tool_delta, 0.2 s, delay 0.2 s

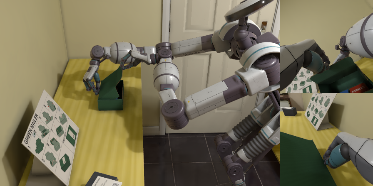R -281 1036 1700, 29 91 -29, -69 -1 -72, 0, tips 20 49 153, 26 64 155, 9 55 87. L -103 870 1716, -74 67 -2, 67 74 2, 0, tips 21 -53 152, 30 -68 155, 6 -64 154. Base. Camera 1902, -1 52 85, 100 1 0

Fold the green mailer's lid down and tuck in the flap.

R499500501500500500500t501502499i500502500m500500501 L500557510511500501500t503477489i499517492m500508496 B500500500
